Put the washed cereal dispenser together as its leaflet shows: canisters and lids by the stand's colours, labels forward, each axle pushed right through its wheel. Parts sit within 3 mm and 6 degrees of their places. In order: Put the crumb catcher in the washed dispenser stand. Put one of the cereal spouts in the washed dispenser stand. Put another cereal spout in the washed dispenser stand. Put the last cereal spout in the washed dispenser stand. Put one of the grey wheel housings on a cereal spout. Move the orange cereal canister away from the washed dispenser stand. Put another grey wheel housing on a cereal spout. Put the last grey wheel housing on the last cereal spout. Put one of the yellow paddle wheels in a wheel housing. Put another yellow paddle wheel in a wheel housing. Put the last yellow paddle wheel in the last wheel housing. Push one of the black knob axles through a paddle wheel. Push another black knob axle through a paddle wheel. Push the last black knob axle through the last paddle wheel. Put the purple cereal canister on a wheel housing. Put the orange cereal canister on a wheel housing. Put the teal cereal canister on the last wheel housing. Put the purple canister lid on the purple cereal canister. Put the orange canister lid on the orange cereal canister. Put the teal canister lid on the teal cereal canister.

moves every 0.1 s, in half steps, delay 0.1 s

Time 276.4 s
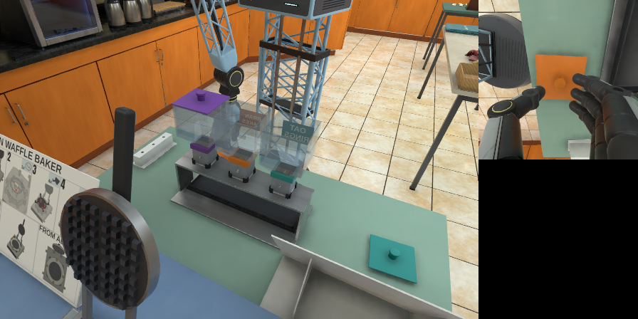C538 R493661491500600500446500416048t500463676i530534678m500534678r470534678e471479478

R503532495
R503544497
R501542498500498500500t500503500i500498500m500498500r500499500
R501538502t500502499i500499500m500499500
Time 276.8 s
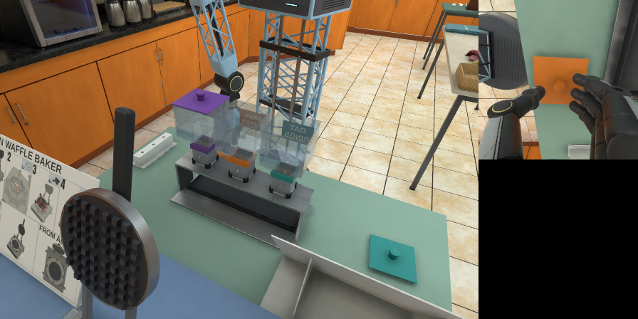C538 R493666490500600500446500416048t500463676i530534678m500534678r470534678e471484477

R498530501t500507498i500497499m500496499r500497499
R500518500t500502500i500498500m500498500r500497500
Rt500504500i500498500m500498500r500499500
Rt500499500
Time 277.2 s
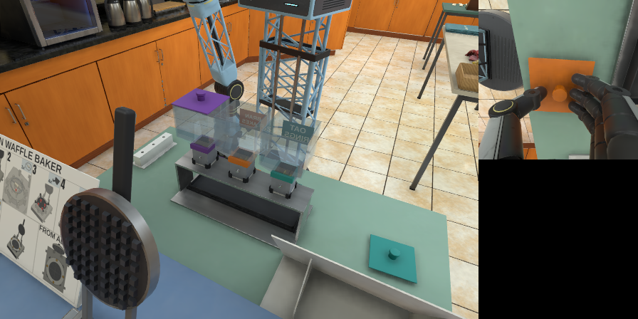C538 R493673490500600500447500415040t500468675i530532678m500531678r470532678e471491476

R501500502t500499500r500499500
Rt500501500i500498500m500498500
Rt500505500i500495500m500495500r500496500
Rt500509500i500492500m500492500r500493500
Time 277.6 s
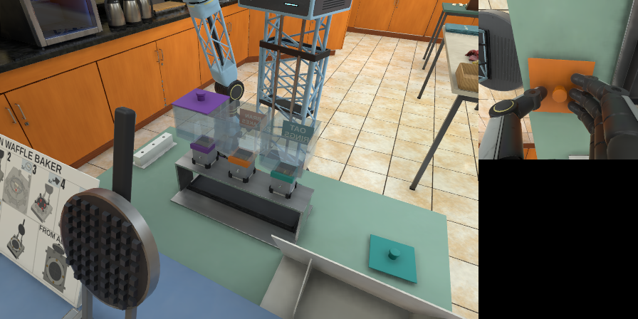C538 R493673490500600500447500415039t500468675i530530678m500530678r470531678e471491476

Rt500511500i500490500m500490500r500490500
Rt500504500i500495500m500495500r500490500
Rt500504500i500495500m500495500r500496500
Rt500499500i500497500m500500499r500496500
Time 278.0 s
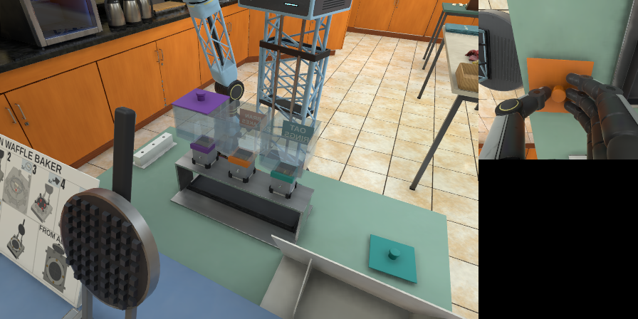C538 R493673490500600500447500415024t500476676i530522678m500523678r470522678e471491476

Rt500505499m500496499r500500499
Rt500511496i500496498m500494498r500497499
Rt500515494i500495497m500491497r500495498
Rt500513495i500495498r500496499
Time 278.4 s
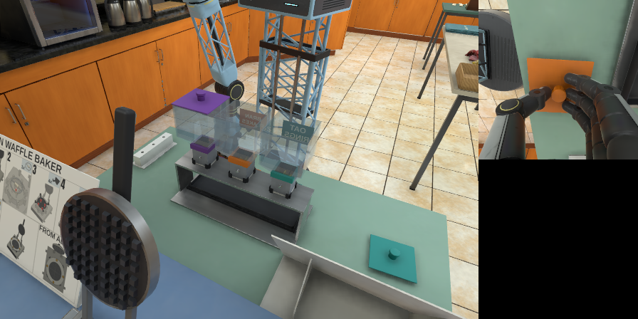C538 R493673490500600500447500415022t500478675i530517677m500523678r470519677e471491476

Rt500512496m500489497r500496499
R500496500m500488497
R500470500i500499500m500487497
R499440498i500499500
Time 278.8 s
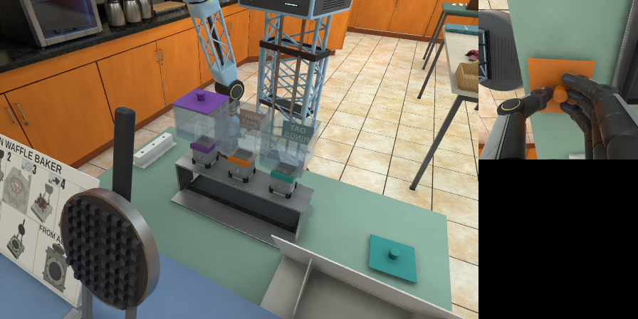C538 R493672490500600500447500415021t500481675i530514676m500525678r470514676e471489476

R501406498
R505384497
R507376494t500509497
R508380492t500508497
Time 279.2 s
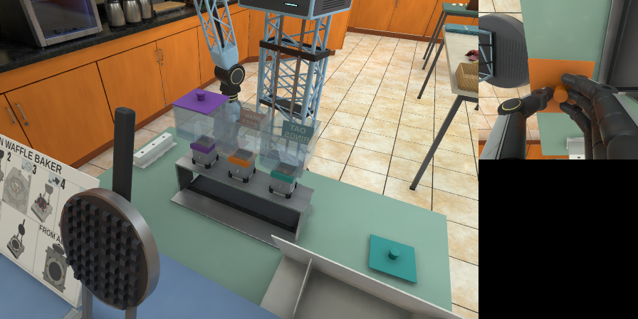C538 R494652489500600500447500415021t500481675i530513676m500525679r470514676e476466479

R510384489
R513386486
R513386486
R516388481t500507498i500501501m500488497r500501501
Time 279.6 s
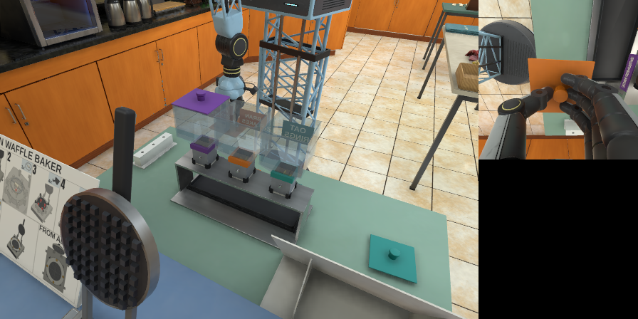C538 R496628487500600500447500415021t500480675i530513676m500524679r470514676e488441486

R516388475
R518386468m500487496
R522384459m500489497
R526384450t500506498i500501500m500490497e618406553
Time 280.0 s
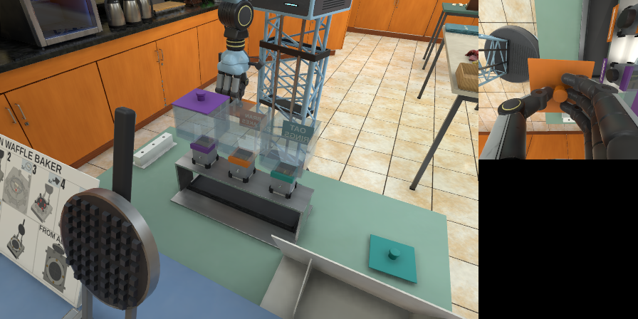C538 R500605482500600499447500415021t500480675i530514677m500524679r470515677e508418496

R528386434t500505498r500501500e610420555
R525394417
R524408396502496499500m500491497
R522430380502494499500m500489497
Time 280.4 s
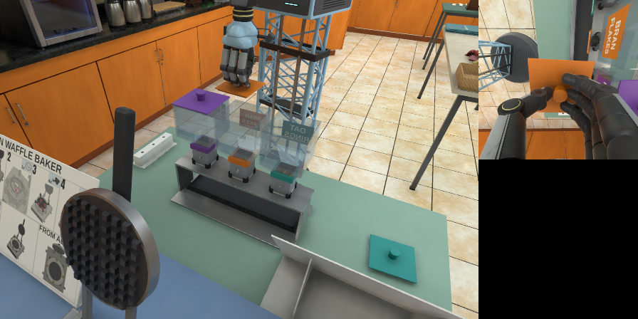C538 R505584470500600500447500415022t500479675i530515677m500524679r470516677e524406504

R516454367501494502500t500507498
R506476362501494502500
R499494359500494500500i500499500m500488497r500499500
R490506370498494501500
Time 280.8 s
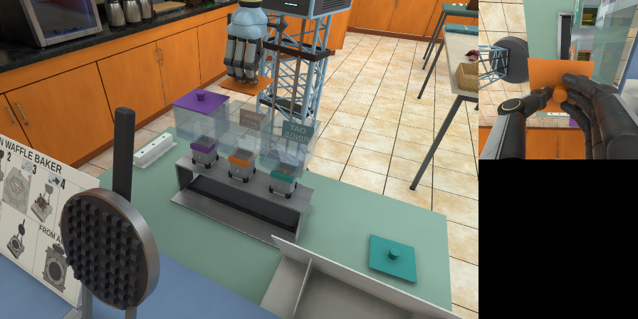C538 R508573441500600501451501413022t500479676i530515677m500524679r470516677e535410498

R485516398
R489520435m500490497
R494520471t500506498i500501500r500501500
R498516492m500491497
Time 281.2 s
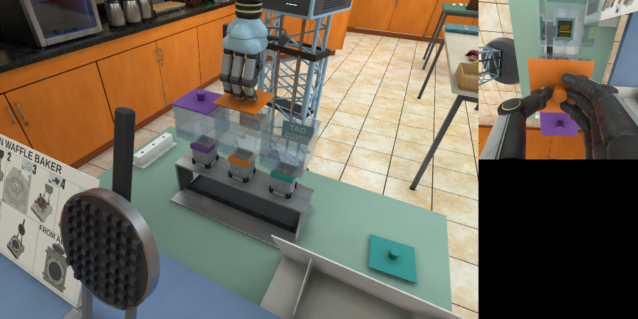C538 R506576422500600501453501412021t500479676i530514677m500524679r470515677e534418489

R499510502t500505498
R499506502
R500506500m500490497
R500504500t500507498m500489497
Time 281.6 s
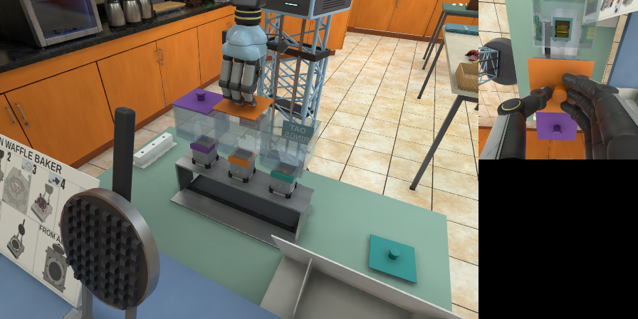C538 R506579422500600500453500412022t500479676i530515677m500523679r470516677e533419488

R500502500i500499500r500499500
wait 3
Rt500506498i500501500m500491497r500501500
hold
Rt500505498
hold
R500500500t500506498m500490497
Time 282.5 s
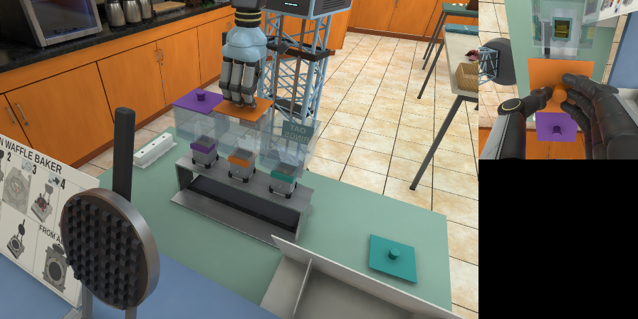C538 R506579422500600500453500412022t500478676i530515677m500523679r470516677e533419488

R500504500t500507498m500489497
R500508500498500499500i500499500r500499500
R500510500
R499510502
R500510500m500490497
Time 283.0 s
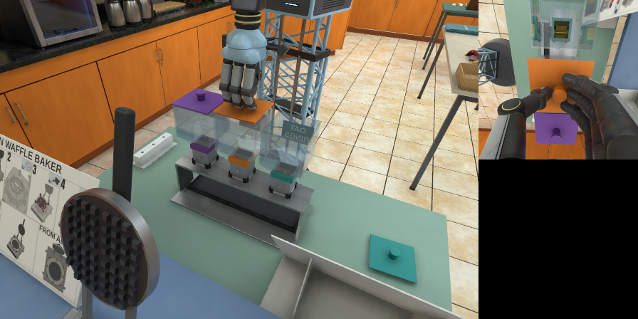C538 R506581422500600499453499412022t500479676i530514677m500523679r470515677e532420488

R500512500
R500512500t500505498i500501500m500491497r500501500
R501510502
R501510502
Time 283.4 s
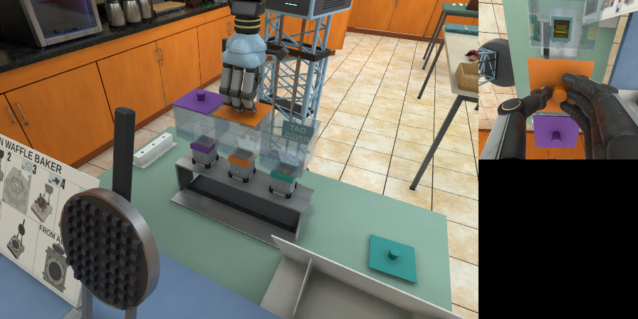C538 R506584422500600499453499412022t500479676i530514677m500523679r470516677e532421486

R500508500m500490497
Rt500507498
R500500500t500509498i500499500m500489497r500499500
hold
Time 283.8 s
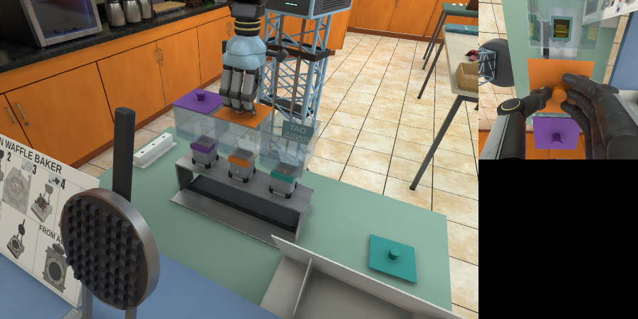C538 R506584422500600499453499412022t500478676i530515677m500523679r470516677e532422486

hold
Rt500508497i500499500m500488496r500499500
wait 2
Rt500505498m500492498
R500502500t500501500m500499500
Rt500499500i500501500m500501500r500501500
Ri500502500r500502500
R500492500t500499500m500501500
R500482500t500499500i500502500m500502500r500502500
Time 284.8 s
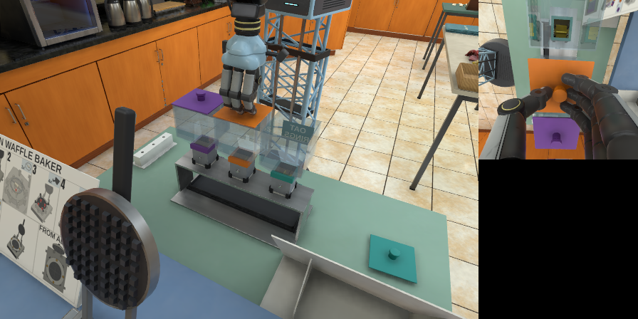C538 R506584422500600499453499412024t500478676i530514677m500525679r470515677e532422486

R500470500t500495500i500505500m500504500r500505500
R499468502t500491500i500510501m500507499r500509501
R498478501t500491500i500512501m500507499r500511501
Rt500494500m500503499
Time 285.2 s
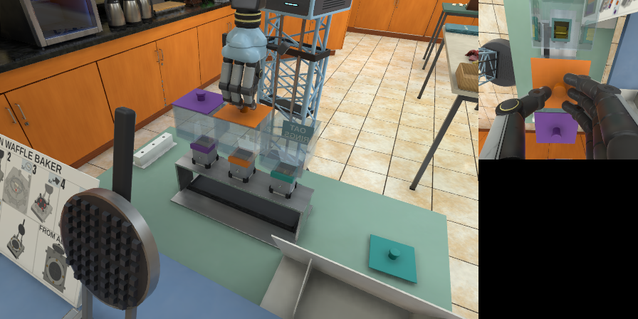C538 R506579422500600499453499412032t500474676i530519677m500529679r470520677e532419489

R500500500i500506501m500499500r500505501
Rm500497500
R504498499t500498500i500503500m500499500r500503500
R522490482t500495500i500505500m500503500r500506500
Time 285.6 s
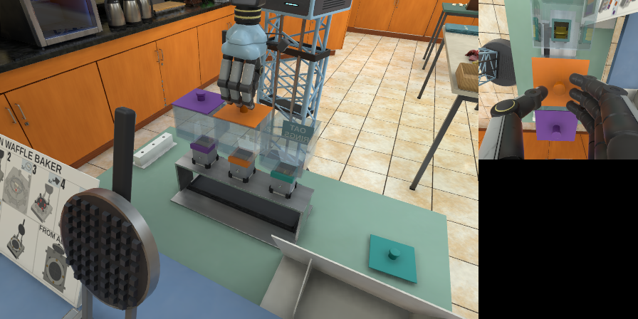C538 R506578422500600499453499412040t500468676i530529678m500531678r470528678e532418489

R547484460t500496500r500505500
R578482437
R599488421
R609496413500498500500i500501500
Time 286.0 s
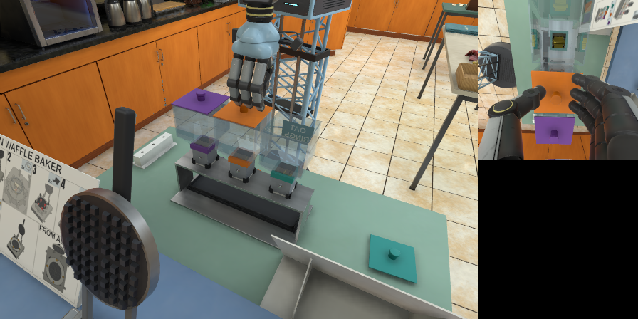C538 R515575415501600499453499412046t500464676i530533678m500533678r470533678e538419488

R611504414500494500500
R612514418500492500500
R614522422500490500500e564558462
R615532426500490500500
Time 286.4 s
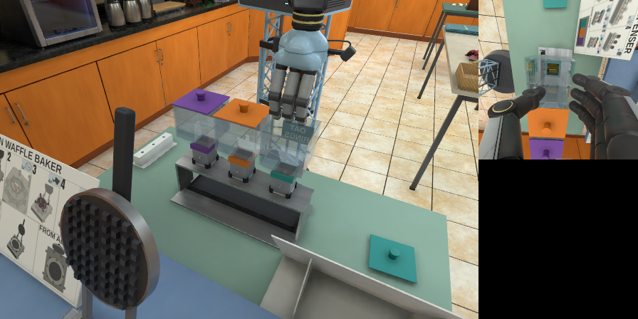C538 R541576395500600500457500410047t500464676i530534678m500534678r470534678e554431479

R616540429498492501500
R616548438498494501500
R615556444
R613564451
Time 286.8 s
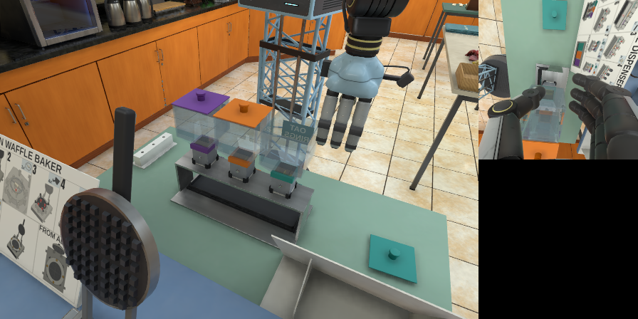C538 R565585381500600500462500408047t500464676i530534678m500534678r470534678e567447471

R612572455
R610578464
R608582471
R605588476
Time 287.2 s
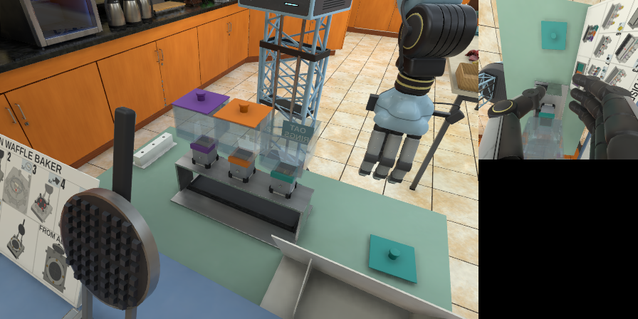C538 R588600373500600501462501408047t500464676i530534678m500534678r470534678e578467466

R603594483
R594600489
R585604494
R561596496
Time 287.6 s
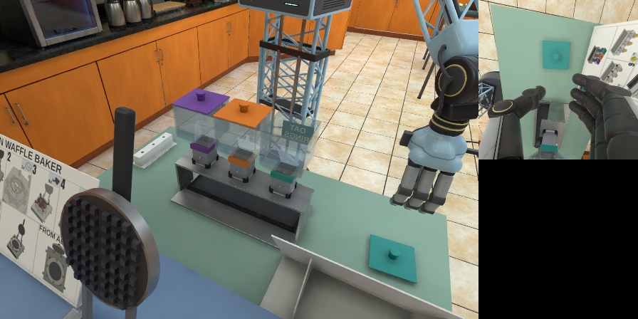C538 R607617370500600501462500408047t500464676i530534678m500534678r470534678e586484464

R539582498
R514554498
R502530501
R498510501
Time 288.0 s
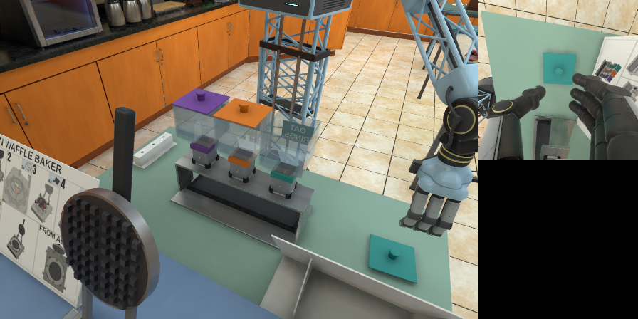C538 R616634369500600500462500408047t500464676i530534678m500534678r470534678e590503463

R498504501
R498500501500500500500
hold
hold
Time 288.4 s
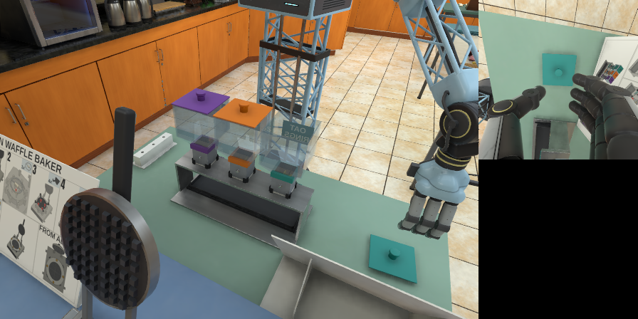C538 R616635369500600500462500408047t500464676i530534678m500534678r470534678e589504463

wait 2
R500502500
R500514500e504518501
R500530500e504534501
R498546501e502548501
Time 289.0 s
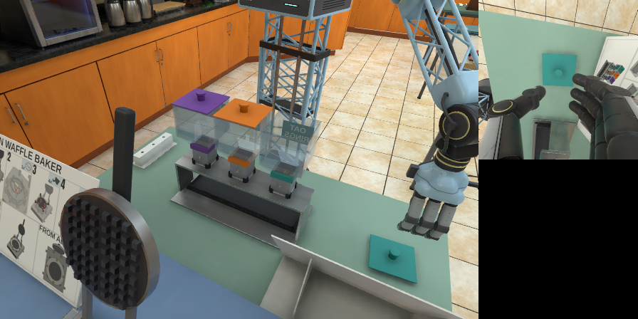C538 R616637369500600500462500408047t500464676i530534678m500534678r470534678e590505463

R500552500e500552500
R500550500e500552500
R500546500e499548498
R498546501e500546500
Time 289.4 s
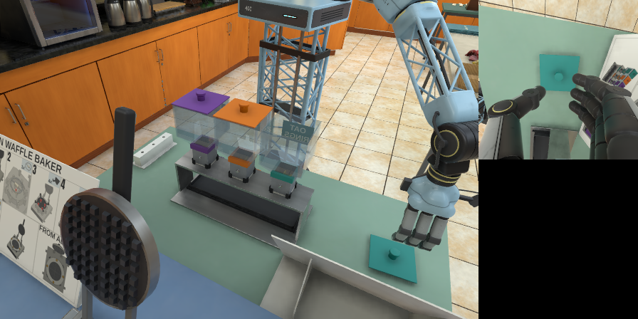C538 R616648369500600500462500408047t500464676i530534678m500534678r470534678e590515463

R499544502
Re502524499
R500516500e502518499
R500528500e498530499
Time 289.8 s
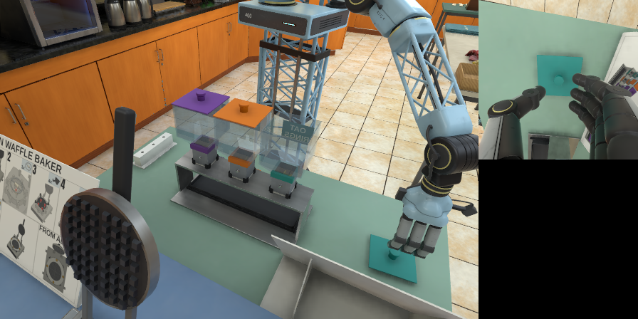C538 R616655369500600500462500408047t500464676i530534678m500534678r470534678e590524463

R501540502e500540500
R500530500e502530501
hold
hold
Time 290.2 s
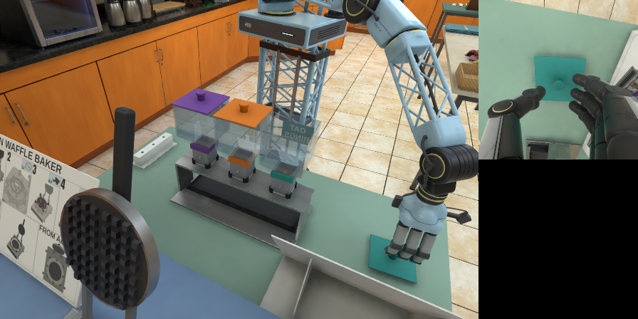C538 R616661369500600500462500408047t500464676i530534678m500534678r470534678e590530463

hold
hold
hold
hold
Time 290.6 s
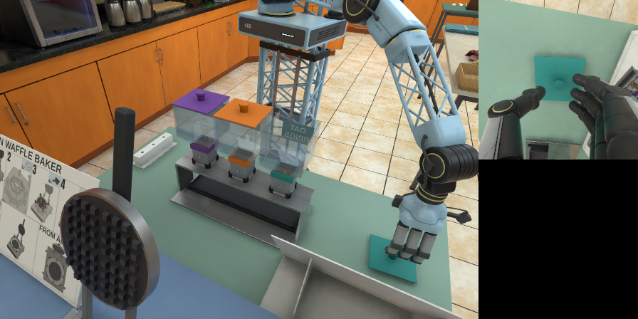C538 R616661369500600500462500408047t500464676i530534678m500534678r470534678e590530463

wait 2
R499516502
R499530504
R499542504
R499540502t500502500i500498500m500498500r500498500
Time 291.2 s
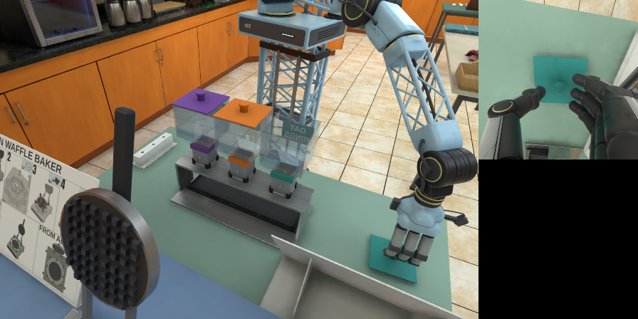C538 R616665369500600500462500408047t500464676i530534678m500534678r470534678e590532463

R499538502t500503499i500499500m500499500r500499500
R498528501t500507498i500497499m500497499r500497499
R498516501t500501500i500499500m500499500r500499500
R500504500t500504500i500498500m500498500r500497500
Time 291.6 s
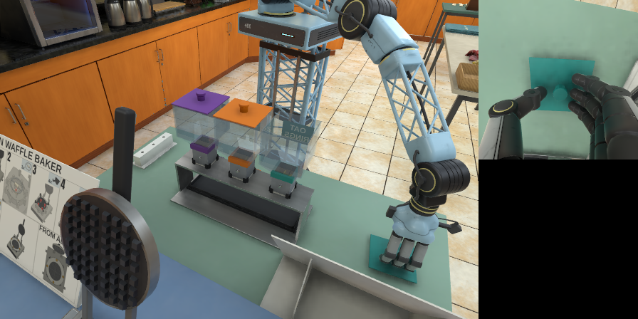C538 R616672370500600500462500408041t500468675i530532678m500532678r470532678e589540463

Rt500499500i500500501m500499500r500499500
Rt500499500i500499500
Rt500501500i500499500m500499500r500499500
Rt500505500i500495500m500495500r500495500
Rt500509500i500492500m500492500r500492500
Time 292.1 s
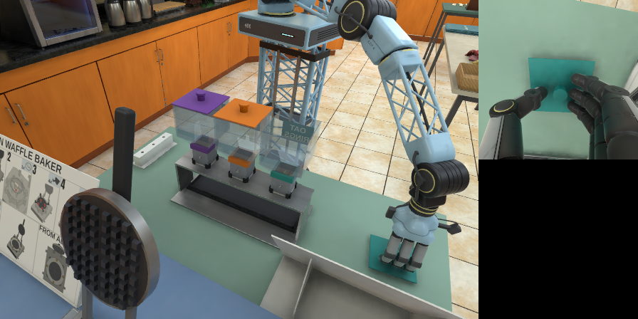C538 R616672370500600500462500408038t500469675i530530678m500530678r470529678e589540463

Rt500511500i500489500m500490500r500489500
Rt500500501i500499500m500499500r500501500
Rt500504499i500497499m500497499r500498499
Rt500509496i500496498m500495498r500496498
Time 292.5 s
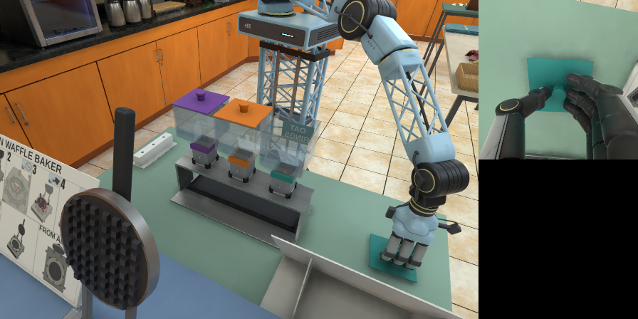C538 R616672370500600500462500408027t500475676i530524678m500525678r470524678e589540463

Rt500514495i500493498m500492498r500492498
Rt500512496r500494499
Ri500496499m500490497r500496499
R498496501i500497500m500488497r500497500
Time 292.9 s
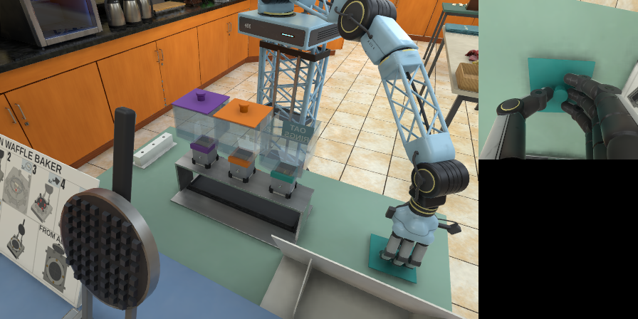C538 R616672370500600500462500408022t500481674i530517676m500525678r470516676e589540463

R498474501m500487497
R496444501i500498500
R492408502t500509497m500486496
R483388507i500498500r500499500
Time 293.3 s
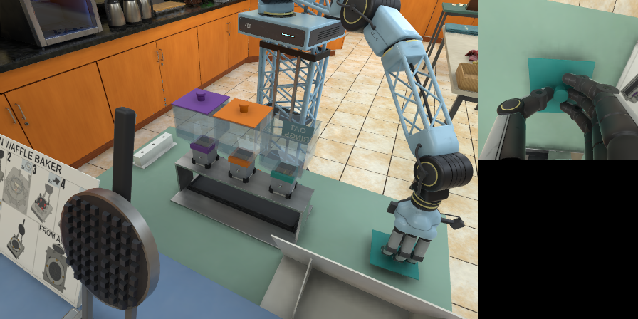C538 R616665370500600500461500408021t500481674i530515676m500525679r470515676e590534463

R475374509
R468372513502502499500m500485496r500499500
R463370516r500499500
R458372520
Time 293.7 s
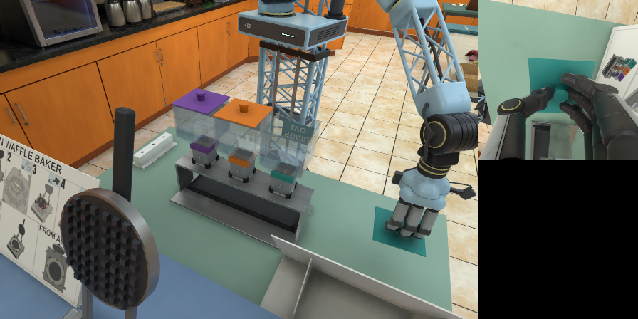C538 R609637372501600499461500408021t500481674i530513676m500525679r470514676e587502466

R452374521502502501500
R448378522e480394532
R443380526502502501500e479398537
R440382531502502501500t500508498
